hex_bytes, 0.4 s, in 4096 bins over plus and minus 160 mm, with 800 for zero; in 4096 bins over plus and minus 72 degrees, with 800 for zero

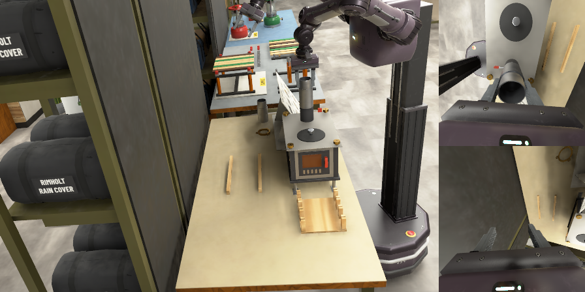R 45 495 2017, -58 74 -34, 82 50 -29, 70. L 280 673 1683, 0 100 0, -100 0 7, 52. Base. Camera 1061, -7 48 87, 99 14 0

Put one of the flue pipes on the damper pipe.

8008037FB8008008005CF8047FF8708008008009E7800800800
